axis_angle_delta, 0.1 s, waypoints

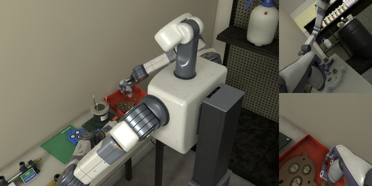R 595 -266 31, -1 1 -100, 100 -7 -1, 6, tips 18 31 107, 18 60 109, 6 44 64, -10 42 57, -22 42 52. L 376 -9 49, -8 -65 -76, 9 75 -66, 0, tips 21 -44 80, 17 -48 124, 6 -44 74, -10 -40 66, -22 -39 59. Base. Camera -473 859 1227, 52 -60 -61, -76 -65 -1

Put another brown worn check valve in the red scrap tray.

right position: 0.3 -0.3 -2.0; rotation: -0.51 -0.79 -0.32 0.3; gripper: 0.0; thumb: 0.0 0.4 -0.2; index: 0.1 -0.7 -0.3; middle: 0.0 0.0 -0.1; ring: 0.0 0.1 -0.1; little: 0.1 0.0 -0.1
left position: 0.0 0.0 -0.2; rotation: 0.23 0.27 -0.94 0.3; thumb: 0.0 0.1 0.0; index: 0.0 0.0 0.0; middle: 0.0 0.0 0.0; ring: 0.0 0.0 0.0; little: 0.0 0.0 0.0
base: 0.0 0.0 0.0
